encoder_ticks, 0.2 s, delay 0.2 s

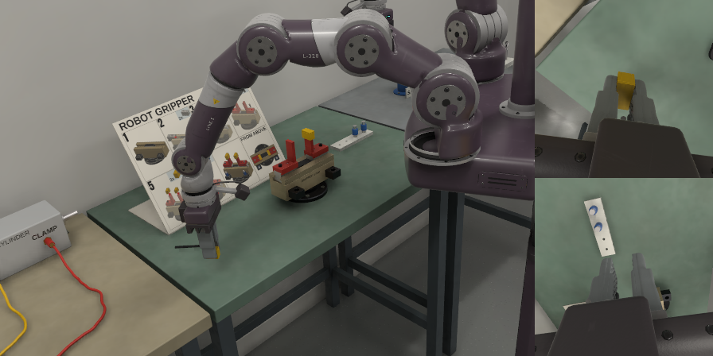R joints 35 7 28 102 0 43 80, 349 -393 275, 0 -1 -100, -91 42 -1, 19. L joints 15 55 20 73 0 33 0, 511 310 65, -1 0 -100, 26 -97 0, 16. Torso joints 837. Base. Camera -99 1131 764, 42 -77 -47, -90 -42 -12
2449,2125,2363,3204,2045,2542,2958,19,2219,2673,2274,2875,2049,2423,2048,16,837,0,0,2048

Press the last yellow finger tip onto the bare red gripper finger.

2449,2124,2363,3204,2045,2542,2958,19,2092,2561,2301,2976,2053,2410,2050,0,837,0,0,2048
